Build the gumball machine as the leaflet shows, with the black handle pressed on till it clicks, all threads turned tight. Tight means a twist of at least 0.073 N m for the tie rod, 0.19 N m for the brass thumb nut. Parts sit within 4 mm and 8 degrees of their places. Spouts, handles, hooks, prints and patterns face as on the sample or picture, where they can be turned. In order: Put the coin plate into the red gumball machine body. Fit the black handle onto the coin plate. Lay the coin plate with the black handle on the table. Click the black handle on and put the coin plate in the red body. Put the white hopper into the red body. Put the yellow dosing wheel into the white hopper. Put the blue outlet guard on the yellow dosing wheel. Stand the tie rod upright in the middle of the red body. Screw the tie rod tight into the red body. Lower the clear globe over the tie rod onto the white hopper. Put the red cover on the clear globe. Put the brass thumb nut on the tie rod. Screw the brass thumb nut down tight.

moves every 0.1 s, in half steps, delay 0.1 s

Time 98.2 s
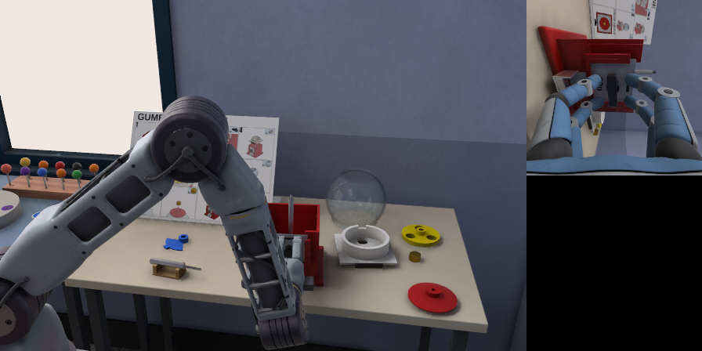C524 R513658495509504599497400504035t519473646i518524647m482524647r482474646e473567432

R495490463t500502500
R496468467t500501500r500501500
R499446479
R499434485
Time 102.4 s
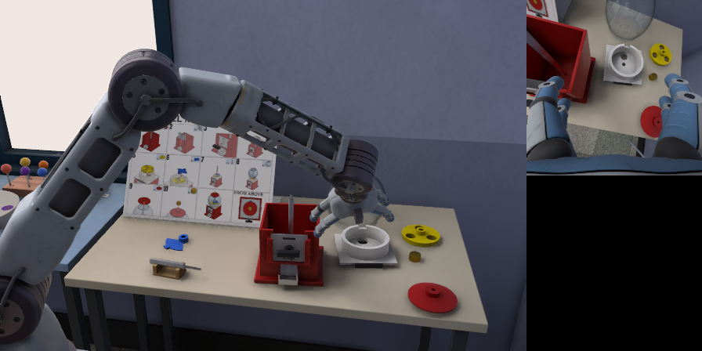C524 R549638504515578561599484496126t519421644i518579644m482579644r482422644e455552446

R546498562491558521500
R542524572494554517500
R534546579495552515500
R524566581496546512500
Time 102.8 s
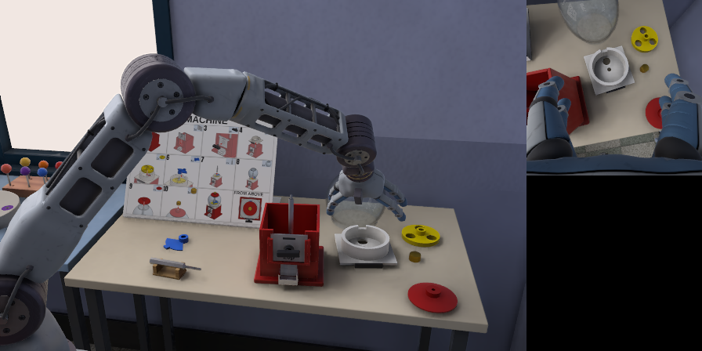C524 R558642518526583549591495460126t519421644i518579644m482579644r482422644e459557456

R517572579495540510500
R514576565497532510500
R510570554498526507500
R507556530499516503500
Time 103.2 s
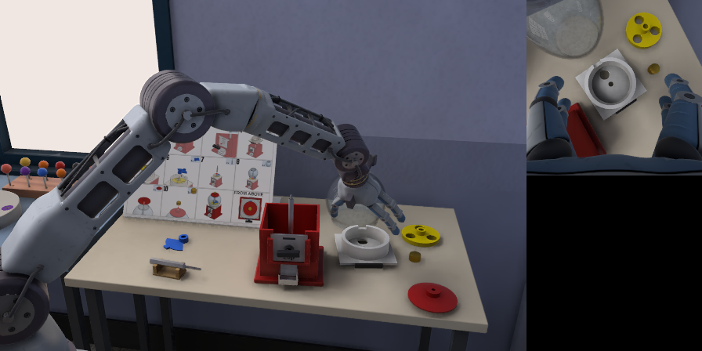C524 R561655530530586541581500441126t519421644i518579644m482579644r482422644e463565465

R501538515
R500518500
hold
hold
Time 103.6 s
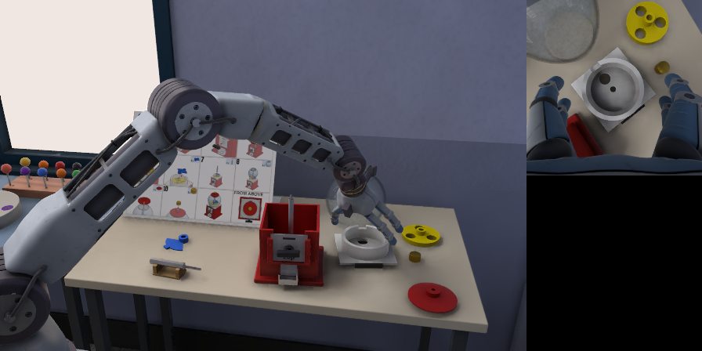C524 R562661533532587539578500437126t519421644i518579644m482579644r482422644e465569469

R500500500
R500502500
R500510500
R501518502501500502500
R499528503
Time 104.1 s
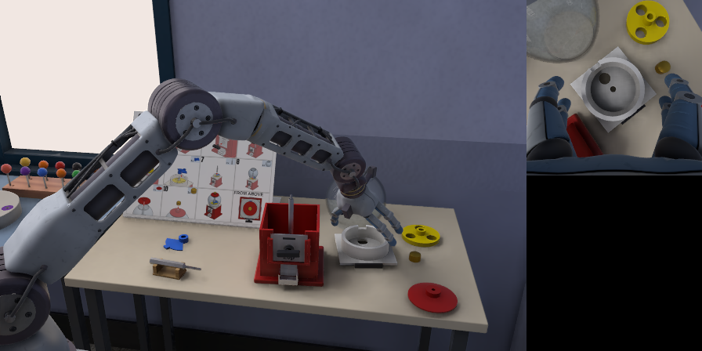C524 R562663533531587539578500437126t519421644i518579644m482579644r482422644e465570470

R501534504
R501538504
R502536506
R501526504
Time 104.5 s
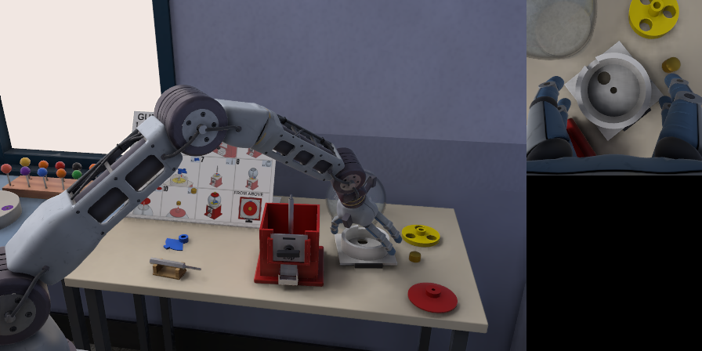C524 R562670534531587539578500437126t519421644i518579644m482579644r482422644e468573471

R501520504
hold
R501504502
hold
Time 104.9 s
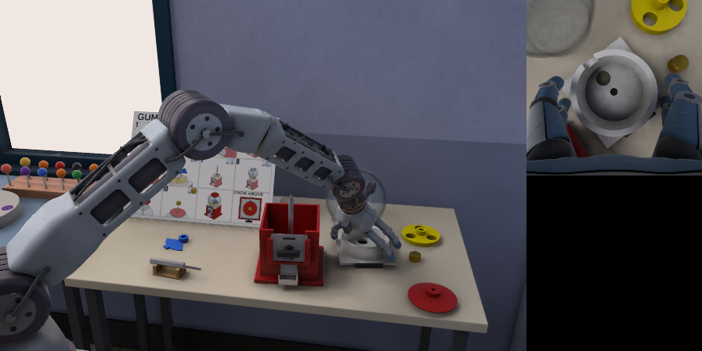C524 R562673535531587539578500437126t519421644i518579644m482579644r482422644e468575472

hold
R500502500t500503502i500498501m500497502
R500504500t500506503i500495503m500493503r500503502
Rm500493502
Ri500495502m500493501r500503502
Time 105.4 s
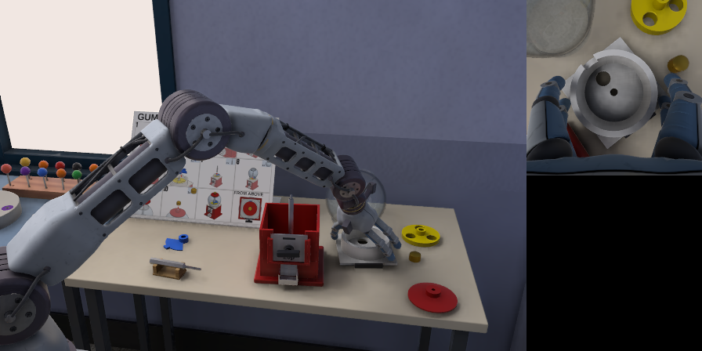C524 R562673535531587539578500437126t519424645i518577645m482577646r482422644e469575472

Ri500494501m500495500r500504502
Rt500501500i500495500m500495500r500504501
Rt500502500i500496500m500494500r500504501
Rt500504500i500496500m500494501r500505501
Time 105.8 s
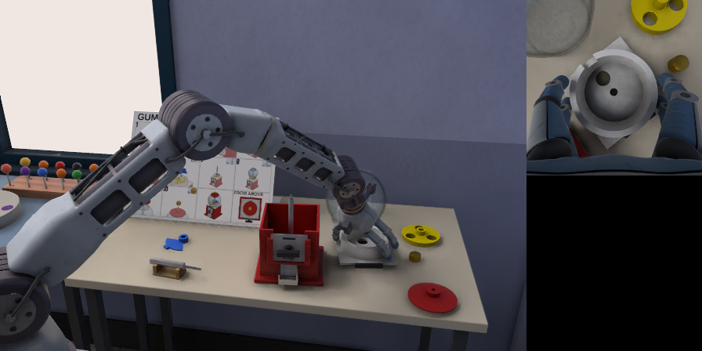C524 R562673535531587539578500437122t519429647i518568647m482567646r482429647e469575472

Rt500504500i500496500m500494501r500505500
Rt500504500i500496500m500494501
Rt500504500i500496500r500504500
Rt500503500i500496500m500494500r500504500
Rt500503500i500496500r500505500
Rt500503500i500496500m500494501
Rt500499500i500501500m500499501r500505500
Rt500504501i500493501m500490502r500508502
R500500500t500517503i500474502m500471502r500526503
R500490500t500530501i500456498m500454497r500544499
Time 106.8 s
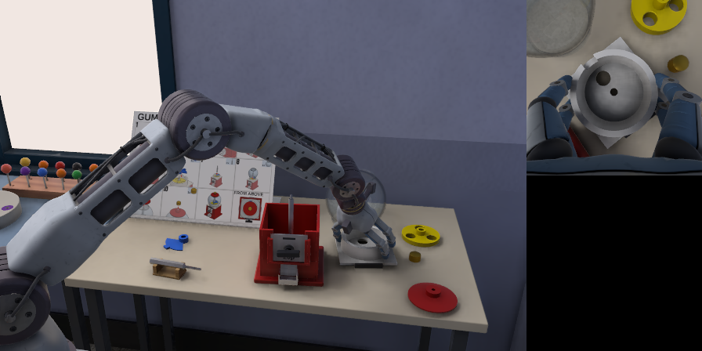C524 R562673535531587539578500437109t519436647i518561647m482562646r482437647e468575472

R500476500t500533500i500452496m500449495r500550497
R496446500502502499500
R490422495501502497500
R480400492502502495500i500452495
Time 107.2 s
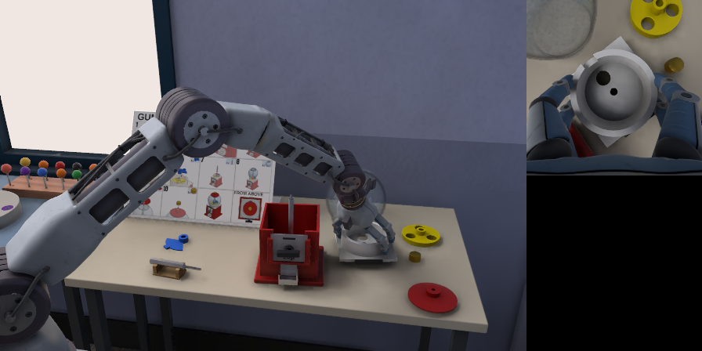C524 R562669535531587539578500437105t519438647i518560647m482560647r482438647e467573471

R475394490504502494500
R469390490504502494500
R462394491502502495500
R453396490502502495500
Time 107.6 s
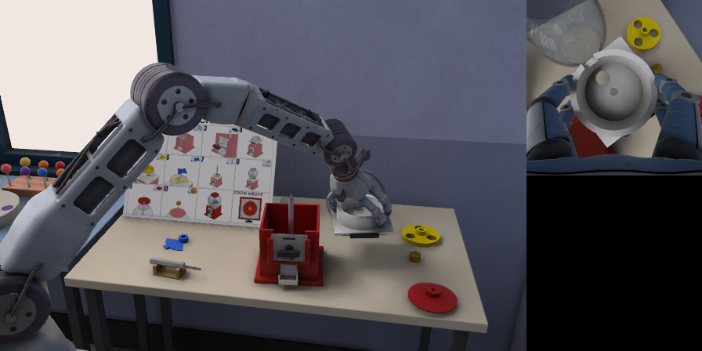C524 R557648533535584541577499436105t519438647i518559647m482560647r482438647e457560466

R447400490502502495500
R438408487503502497500
R429416486501502497500
R419426483500504500500
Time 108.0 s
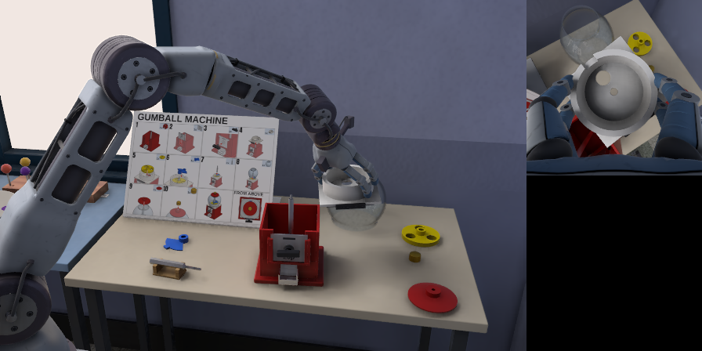C524 R545626530539582542576498434105t519438647i518559647m482560647r482438647e439545459

R409440480499504503500
R402464472498504507500
R403488468495504510500
R416516469493504511500
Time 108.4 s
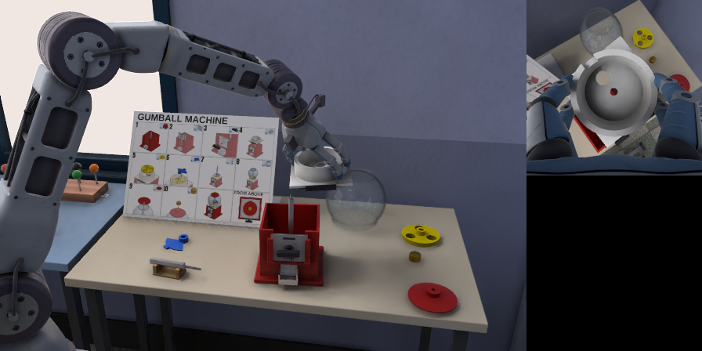C524 R528616526539583540574498433105t519438647i518559647m482560647r482438647e427537453

R436536473493502511500
R465542481496502508500
R486534492
R497520499
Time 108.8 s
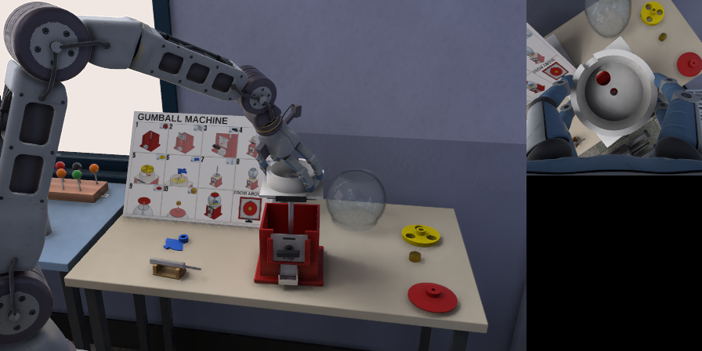C524 R515622520534587537572501431105t519438647i518559647m482560647r482438647e419534450

hold
hold
hold
R502506499498500501500
R501516497496498501500
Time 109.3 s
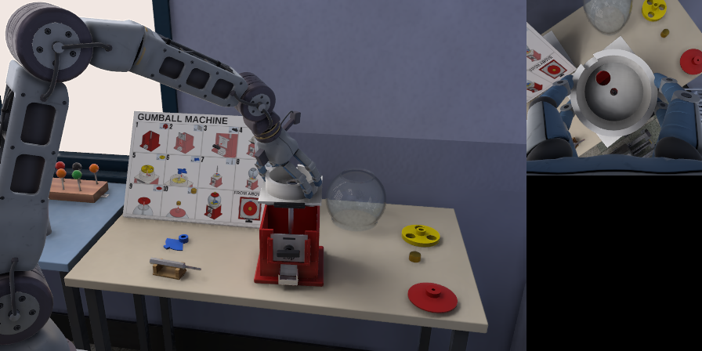C524 R515624520534587536572501431105t519438647i518559647m482560647r482438647e420534450

R499528498496498501500
R499532498
R499536498
R499536498
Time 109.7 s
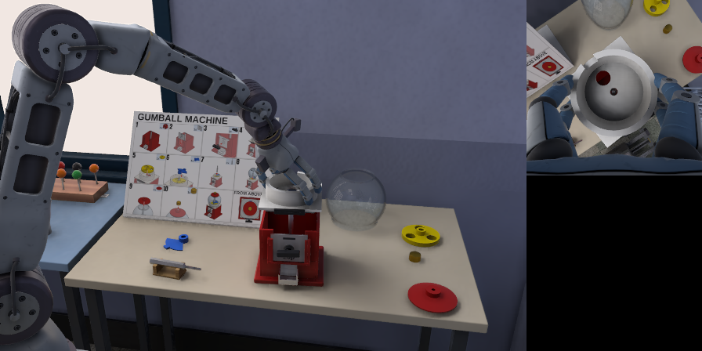C524 R515629520533588535573500432105t519438647i518559647m482560647r482438647e421535451

R500536500
R500534500
R500528500
R499524498
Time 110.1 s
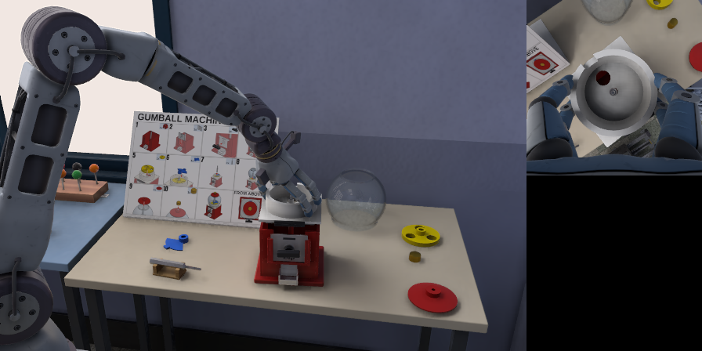C524 R515637520533588535573500432105t519438647i518559647m482560647r482438647e425537453

R500518500
R500514500
R500508500
hold
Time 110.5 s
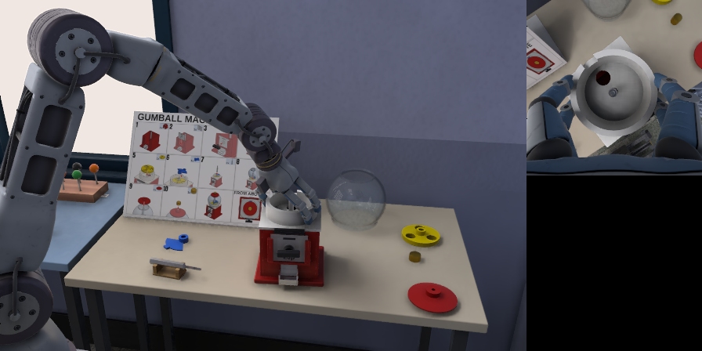C524 R515641520533588535573500432105t519438647i518559647m482560647r482438647e426537454

hold
Rt500516502i500475501m500474501r500525502
R500498500t500501500i500500501m500500501r500500501
Rt500499500i500501500m500501500r500499500
hold
Rt500499500i500499500m500499500r500499500
R500498500i500500501m500501500
R499490498t500496500i500504500m500505500r500496500
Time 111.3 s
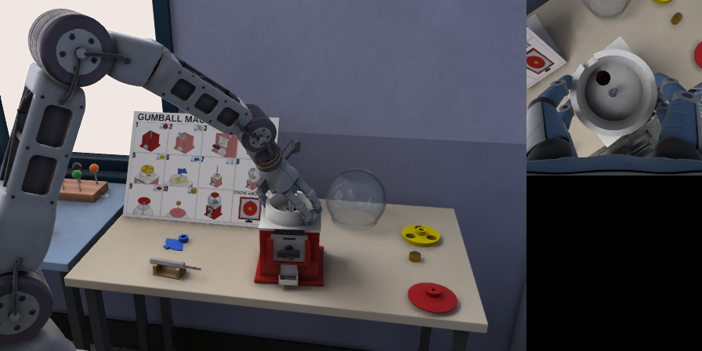C524 R515641520533588535573500432111t519435647i518562647m482563647r482435647e426537454

R497480497t500493500i500509500m500508500r500493500
R493468494t500495500i500507499m500506500r500494500
R493462492r500498500
R493464492r500501500
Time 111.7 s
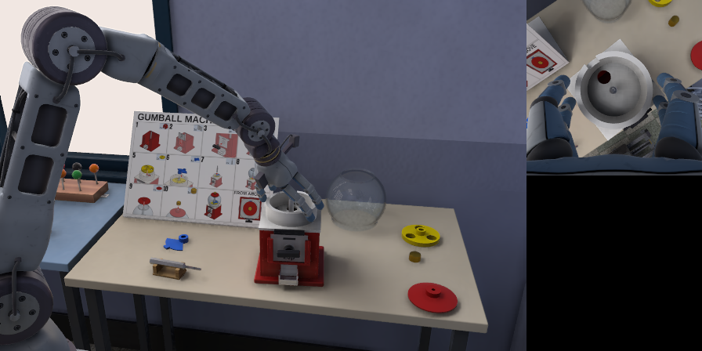C524 R514635519533588535573500431125t519429647i518570647m482571646r482428647e423536452

R496474495
R497488497
hold
Rt499501500
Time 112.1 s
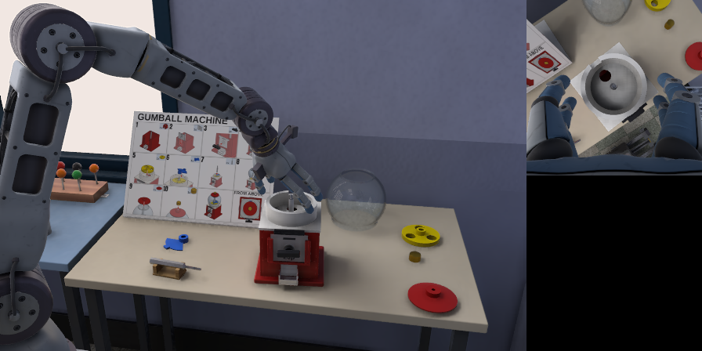C524 R513631518533588535573500432124t519430647i518570647m482571646r482430647e421535450

hold
R500498500
R500486500
R500470500
R501448502
R501434502
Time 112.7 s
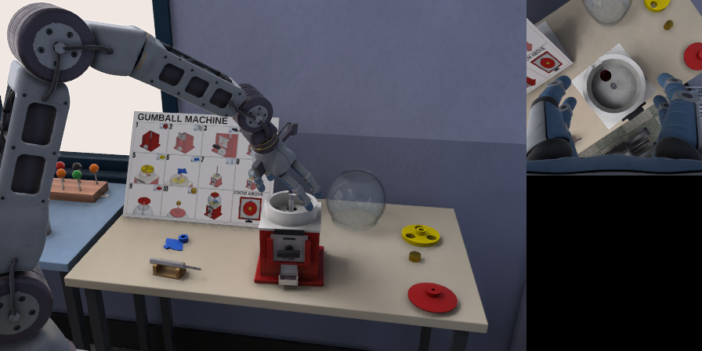C524 R513629518533588535573500432124t518430647i518570647m482571646r482430647e420534450

R500440500
R502458499
R502480499
R500492500
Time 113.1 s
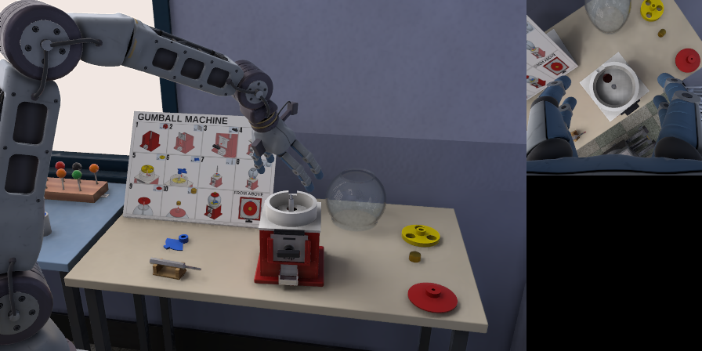C524 R513617518533588535573500432124t518430647i518570647m482571646r482430647e416533448

hold
hold
B500497500
B500486500
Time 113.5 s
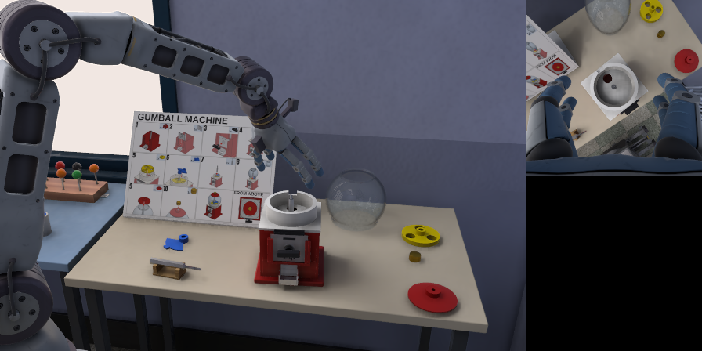C524 R513616518533588535573500432124t518430647i518570647m482571646r482430647e416533448

B500471501
B501456501
B501446501
B500439501
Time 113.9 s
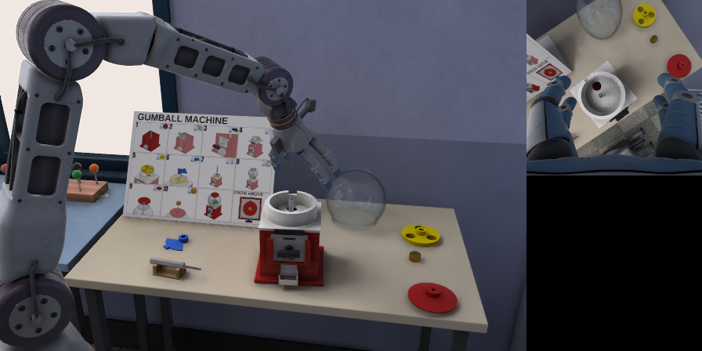C524 R528616516533588535573500432124t518430647i518570647m482571646r482430647e431533445

B500436502
B501438502
B501444501
B500454501
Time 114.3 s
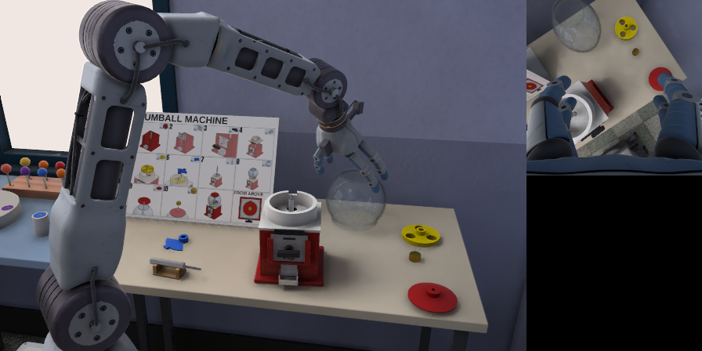C524 R552616511533588535573500432124t518430647i518570647m482571646r482430647e456533440

B500467501
B500483501
hold
hold
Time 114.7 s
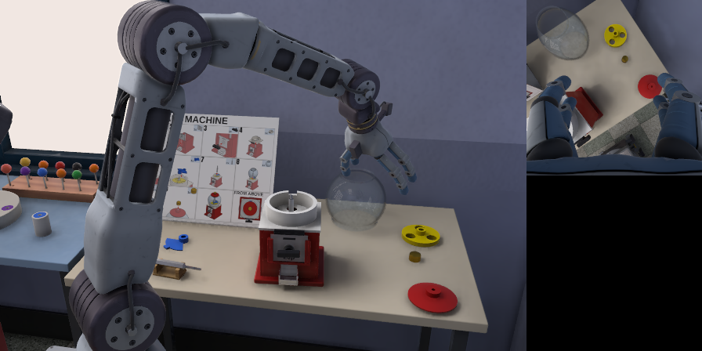C524 R561616510533588535574500432124t518430647i518570647m482571646r482430647e465533438

hold
hold
hold
R507506506500502500500t500502500i500498500m500498500r500502500
R516516515500506500500t500505500i500494500m500494500r500505500
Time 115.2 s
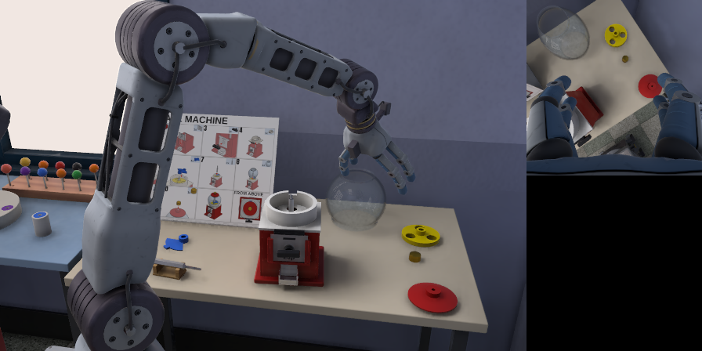C524 R560616510533588535573500432124t518430647i518570647m482571646r482430647e464533439

R530532529500510500500t500508500i500491500m500491500r500508500
R541542542500514500500t500510500i500490500m500490500r500510500
R553554555500518500500t500509500i500490500m500489500r500511500
R561560560501520497500t500507500i500489500m500489500r500511500
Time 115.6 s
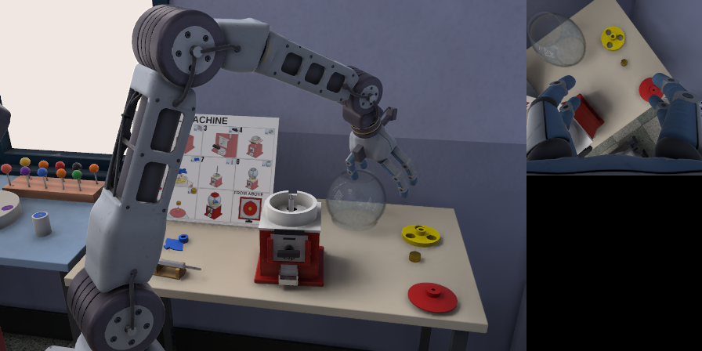C524 R566622515535588533569500428107t518438647i518561647m482562647r482438647e470536444

R564564562501520497500t500505500i500489500m500488500r500511500
R564564562501522497500t500505500i500488500m500489500r500511500
R564564564501522497500t500506500i500488500m500489500r500511500
R562564564501520497500t500507500i500488500m500488500r500511500
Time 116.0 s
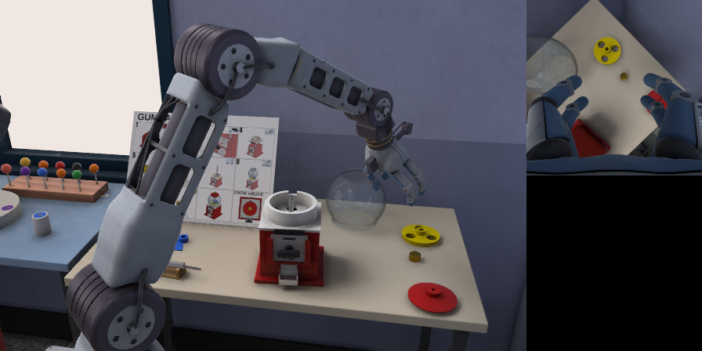C524 R578634527540587528558500418086t518447647i518548647m482548647r482451647e484545456

R564562562501520497500t500508500i500488500m500488500r500511500
R564562562502522499500t500509500i500488500m500488500r500512500
R562564564502522499500t500509500i500495500m500494500r500511500
R562564562501520497500t500509500i500495500m500495500r500505500
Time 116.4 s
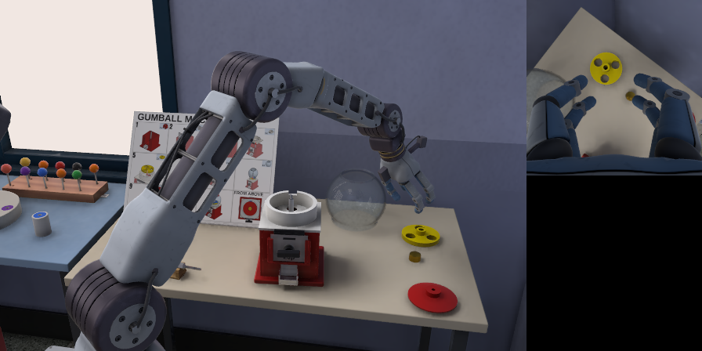C524 R593649542544587521543500410059t518458647i518533647m482533647r482466647e499564473

R554564553501518497500t500509500i500496500m500496500r500504500
R543560542499514498500t500510500
R524548525499508498500t500507499i500489498m500489498r500512498
R511534511t500501500i500499500m500499500r500501500
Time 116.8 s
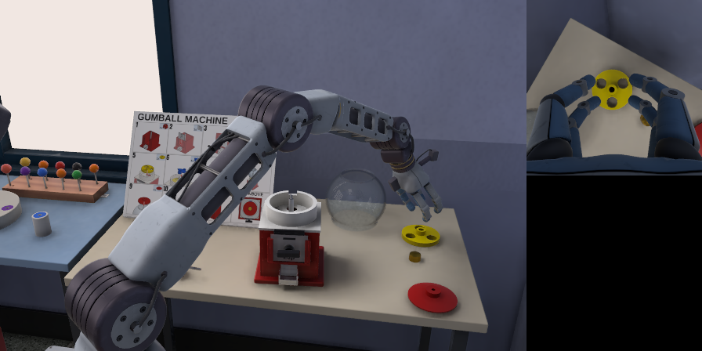C524 R603661552547587516532499405043t518469647i518528647m482529647r482471647e507580482

R503514501t500502500
R500506500502500499500
Rr500498500
hold
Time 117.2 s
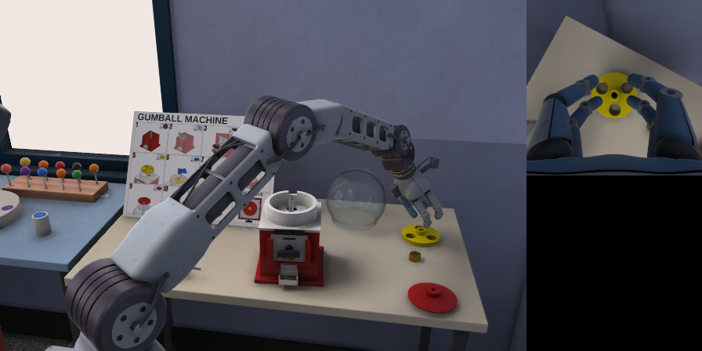C524 R604665552548586516532500405039t518472647i518527647m482528647r482472647e507581483

R502502499
R502512499
R504522500
R507532502
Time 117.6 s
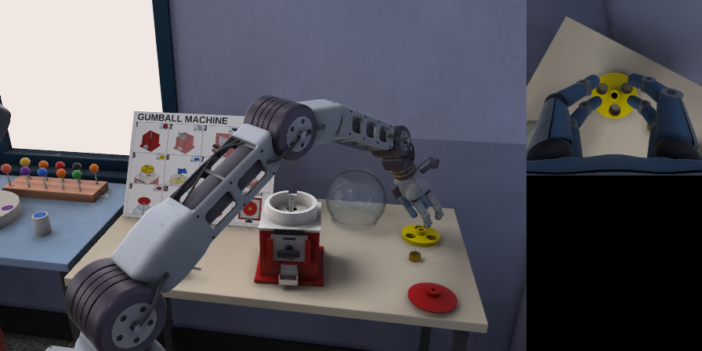C524 R604666552548586516532500405039t518472647i518528647m482528647r482472647e508582483

R510536503
R507534502
R505526502
R503516501
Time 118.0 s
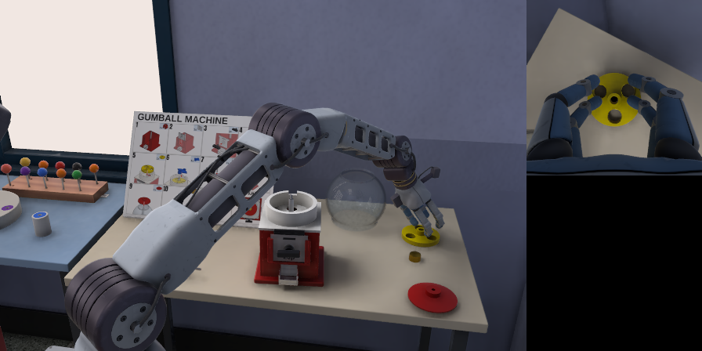C524 R605672553548586516532500405039t518472647i518528647m482528647r482472647e509586484

hold
hold
R500502500
R500498500
hold
Rr500499500
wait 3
Rm500491500r500509500
Rm500489501r500510501
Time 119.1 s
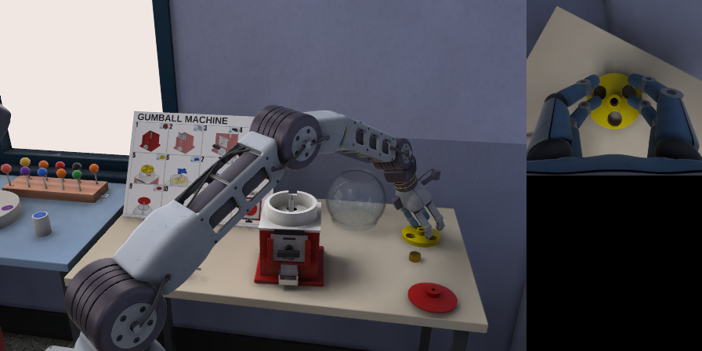C524 R606673553548586516532500405039t518472647i518528647m482528647r482472647e510586484

Rm500489501r500511501
Rm500491500r500510500
Rm500492499
Rm500488497r500511498
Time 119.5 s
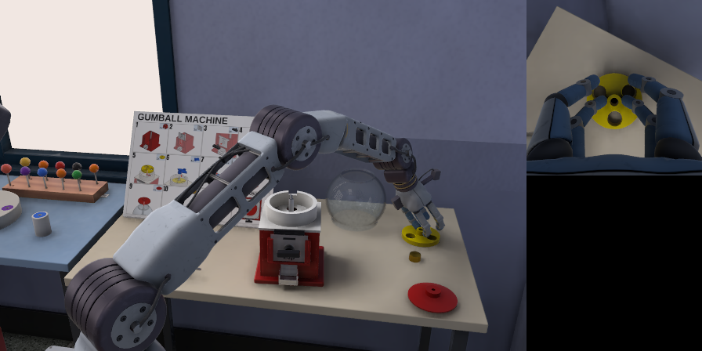C524 R606673553548586516532500405039t518472647i518528647m482518648r482482648e510586484

Rm500484495r500511497
Rm500482494
Rm500482493
Rm500482493
hold
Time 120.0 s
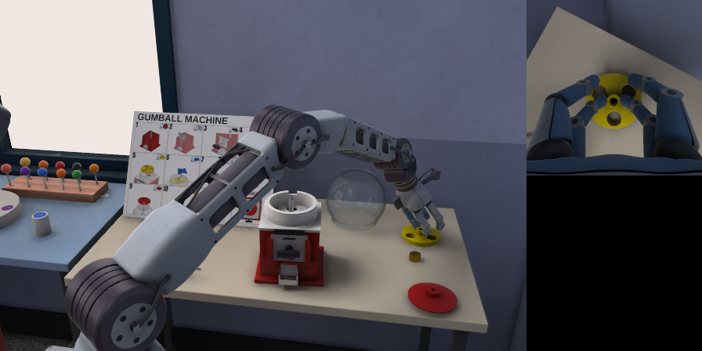C524 R606673553548586516532500405039t518472647i518528647m482515648r482481648e510586484

hold
R499490498
R495474498
R481450494500494500500
R462436489498486501500
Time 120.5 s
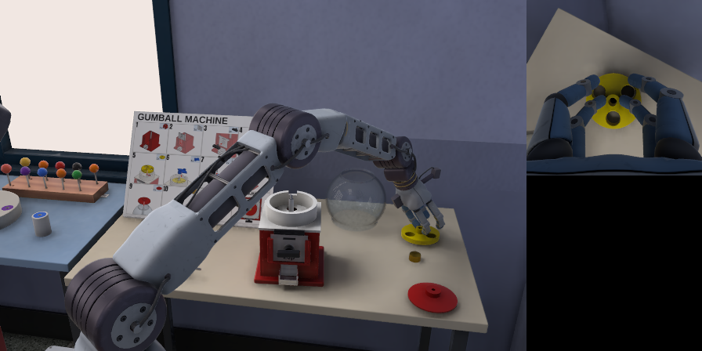C524 R605670553548586516532500405039t518472647i518528647m482514647r482480649e508582483

R442424481498478501500
R427426476498472501500
R419424472501468502500
R417428473501468502500
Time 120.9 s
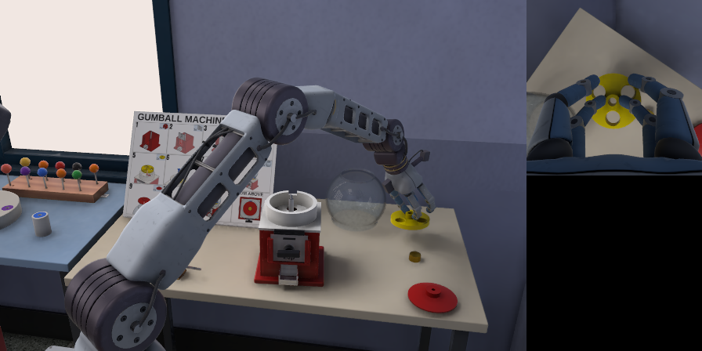C524 R593655549544587523547499412039t518472647i518528647m482514647r482479649e498564474

R417428473501470502500
R417428473498470501500
R417430471498468501500
R412436471499466503500
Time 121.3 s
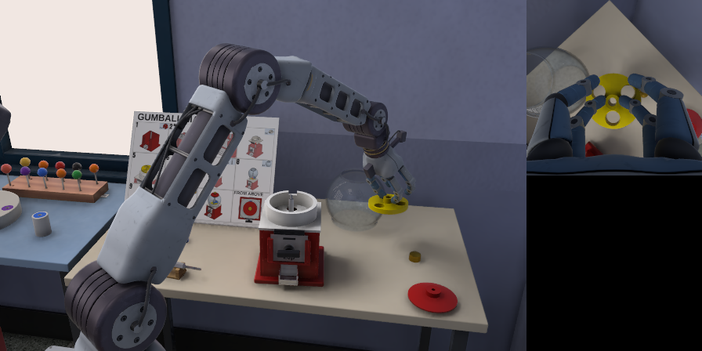C524 R578642544539587531563499422039t518472647i518528647m482514647r482479649e488552466

R410442470499466503500
R407448468499466503500
R403454468499464503500
R401460469501462502500
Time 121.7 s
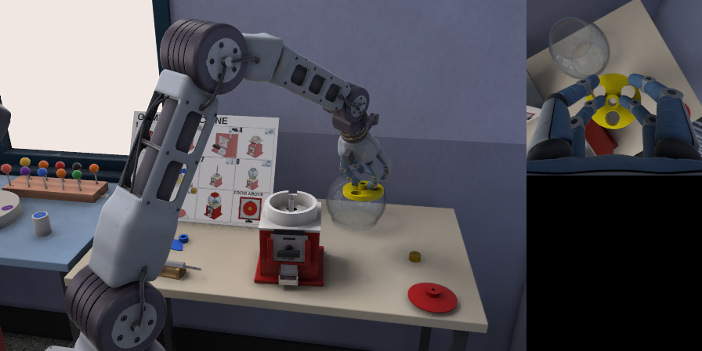C524 R559630538531587539579499439039t518472647i518528647m482514647r482479649e475541455

R400468467500462500500
R399472465498462501500
R398476466498462501500
R398478468499462503500
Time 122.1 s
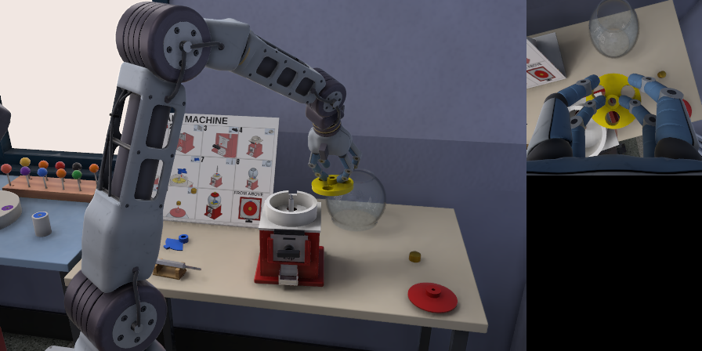C524 R538623531520587545593499462039t518472647i518528647m482514647r482479649e462533443

R405484469499464503500
R419492472499468503500
R447508484499480503500
R476518492
